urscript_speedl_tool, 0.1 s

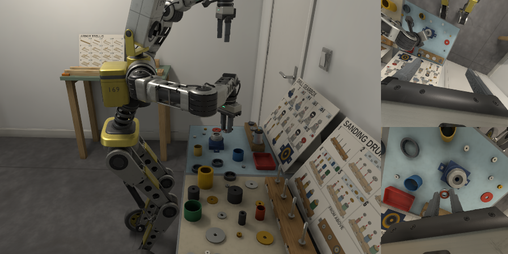R 157 517 1073, 1 100 0, -65 1 76, 24. L 139 161 1230, 0 100 0, -15 0 99, 110. Base. Camera 613, 0 43 90, 100 0 0

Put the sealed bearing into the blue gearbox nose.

speedl(in_tool([0.040, 0.093, 0.006, -0.03, 0.02, -0.04]), a=5) # right
rq_move(255) # right
speedl(in_tool([0.000, 0.000, 0.000, 0.00, 0.00, 0.00]), a=5) # left
rq_move(0) # left
set_base([0.000, 0.000, 0.00])
